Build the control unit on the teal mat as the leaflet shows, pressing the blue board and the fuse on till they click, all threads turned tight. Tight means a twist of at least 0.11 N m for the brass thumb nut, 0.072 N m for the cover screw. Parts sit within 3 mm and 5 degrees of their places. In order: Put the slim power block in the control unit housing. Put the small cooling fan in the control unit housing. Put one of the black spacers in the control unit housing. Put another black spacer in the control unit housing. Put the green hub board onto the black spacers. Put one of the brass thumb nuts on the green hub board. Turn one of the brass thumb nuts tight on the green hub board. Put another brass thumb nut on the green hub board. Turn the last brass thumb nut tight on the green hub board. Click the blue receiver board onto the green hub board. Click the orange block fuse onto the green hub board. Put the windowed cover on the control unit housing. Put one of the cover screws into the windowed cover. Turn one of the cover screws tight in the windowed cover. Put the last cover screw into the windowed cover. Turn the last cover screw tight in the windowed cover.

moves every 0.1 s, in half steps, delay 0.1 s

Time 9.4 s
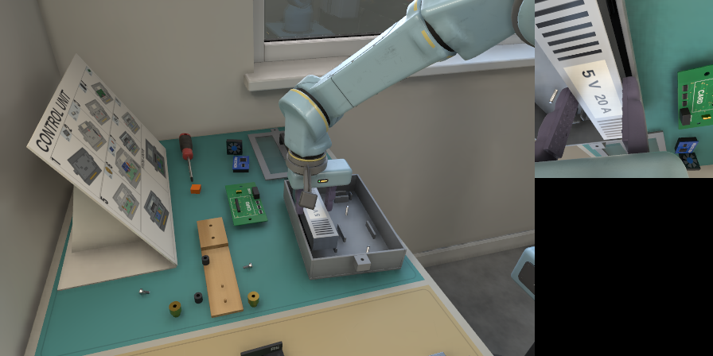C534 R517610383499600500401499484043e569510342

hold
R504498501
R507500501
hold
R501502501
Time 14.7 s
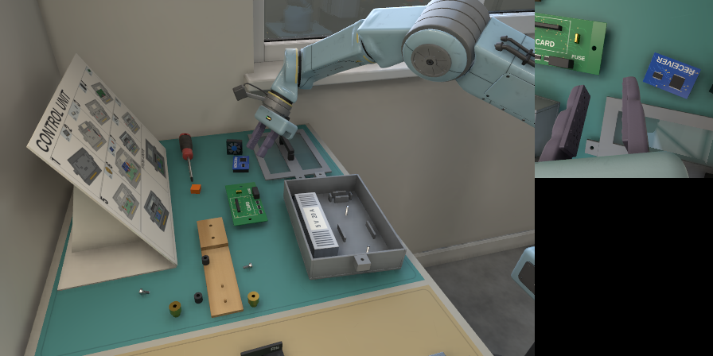C534 R490605434445578468450500586032e565536391

R462496573493546526497
R463498574495546527500
R467498570497544524497e498524511
R471502560498538520500
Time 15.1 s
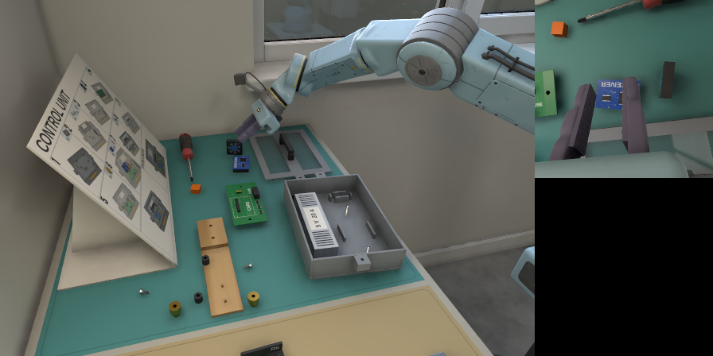C534 R482604450424564486482501598027e566542397

R476510548501530517500
R486526531501518511500
R494534513500510506500
R497524503501504501500
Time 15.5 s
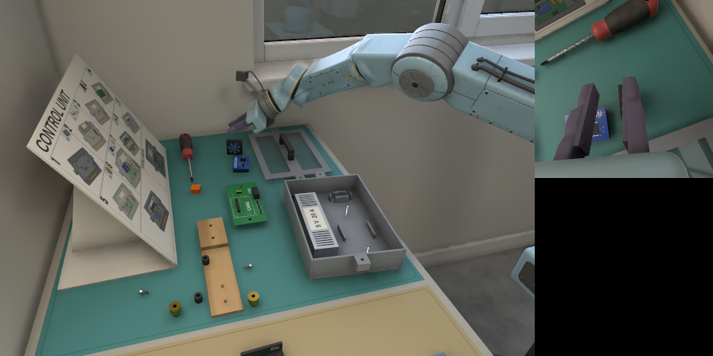C534 R478605460416554501502501600024e566548400

hold
R500500500
hold
R500504500
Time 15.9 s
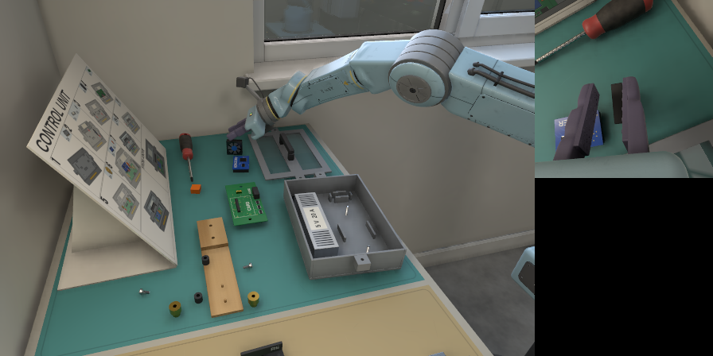C534 R477609461415553504505500600024e565550400

R503514497
R505526497
R504530496
R503526497
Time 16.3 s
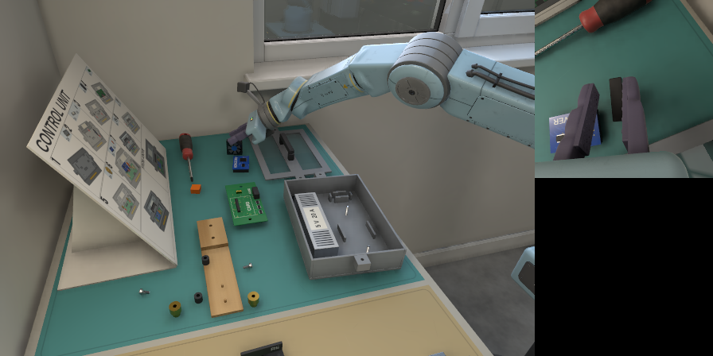C534 R478613461415553504505500600024e565550400

R500514497
hold
hold
R500500500500500500485
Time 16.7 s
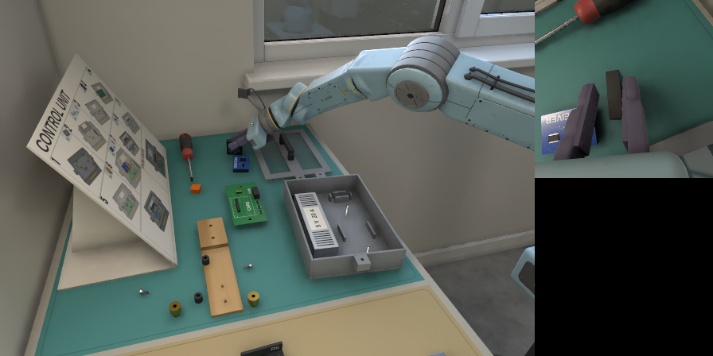C534 R478616460415553504505500600024e565552400

hold
hold
hold
hold
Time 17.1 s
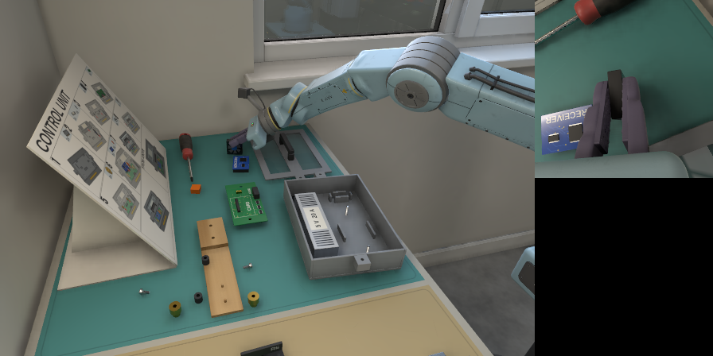C534 R478616460415553504505500600011e565552400

R500500500500500500497
hold
hold
R501476499
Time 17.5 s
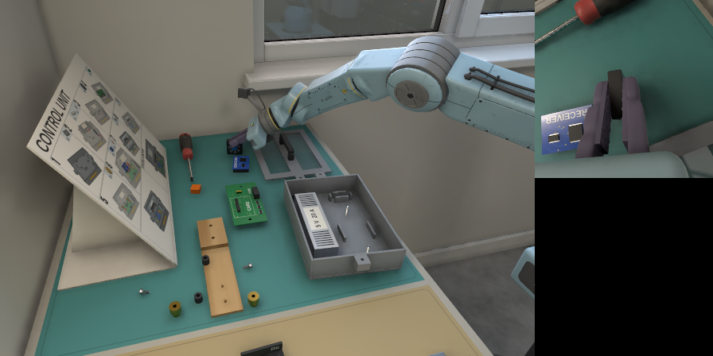C534 R478616460415553504505500600011e565552400

R507454493
R527452476500498500500
R549468457500494500500e511420467
R567476439500492500500
